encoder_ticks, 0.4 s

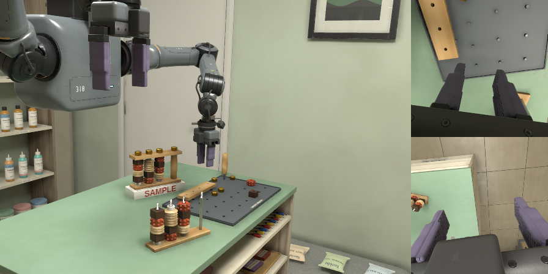R joints -30 147 25 78 -81 49 111, 510 -428 515, 0 0 -100, 0 -100 0, 94. L joints 103 66 -123 131 -70 -10 37, 328 311 176, 0 0 -100, 91 -41 0, 40. Torso joints 658. Base. Camera 926 -977 563, -41 89 -20, 90 43 4
1709,3717,2334,2941,1123,2611,3305,94,3218,2804,651,3540,1246,1938,2470,40,658,0,0,2048

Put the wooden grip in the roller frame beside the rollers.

1708,3716,2335,2942,1124,2609,3307,94,3237,3023,651,3496,1199,1932,2224,40,659,0,0,2048
